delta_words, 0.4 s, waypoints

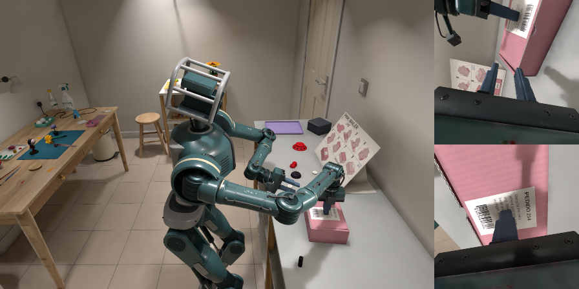R 417 849 886, 1 100 0, 99 -1 -14, 0. L 309 803 994, 91 38 -15, -37 93 5, 30. Base. Camera 935, -3 49 87, 100 5 0

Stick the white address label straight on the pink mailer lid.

R left 19 up 11 away 3 tipaway 0 L right 1 down 1 tipaway 0 B500500500
